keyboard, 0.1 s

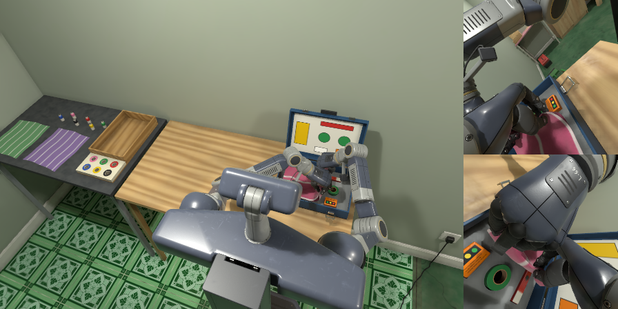R 316 1155 902, 18 96 22, -93 9 36, 0, tips 15 36 125, 22 51 126, 8 50 125, -10 43 56, -22 42 51. L 276 1155 800, 14 99 9, -93 10 37, 0, tips 13 -35 124, 24 -48 125, 4 -50 125, -10 -43 56, -22 -42 51. Base. Camera 1250, -7 74 67, 99 10 0

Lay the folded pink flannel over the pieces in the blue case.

R> d6 f9 s3 L> d7 f10 s2
